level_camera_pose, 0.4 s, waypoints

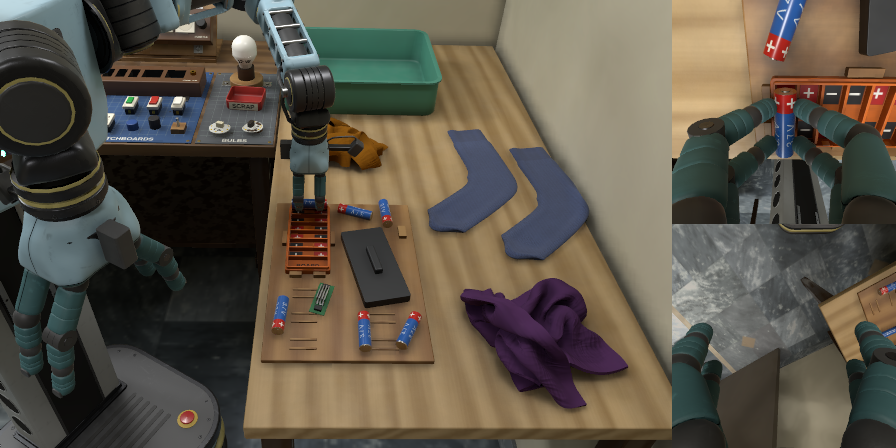R -189 397 331, 0 100 0, 50 0 87, 112, tips 19 -66 131, 19 66 131, -19 66 131, -19 -66 131. L -29 647 822, 0 100 0, 1 0 -100, 11, tips 19 14 130, 19 -13 131, -19 -13 131, -19 15 130. Base. Camera 691, 2 65 76, 100 -3 0
R453599333500600500550500587112t500500500i500500500m500500500r500500500 L493662456500600500501500400011t500500500i500500500m500500500r500500500 B500500500

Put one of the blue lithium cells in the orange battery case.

R452599333500600500550500587112 L493663456500600500501500400016t500502500i500498500m500498500r500502500 B500499499
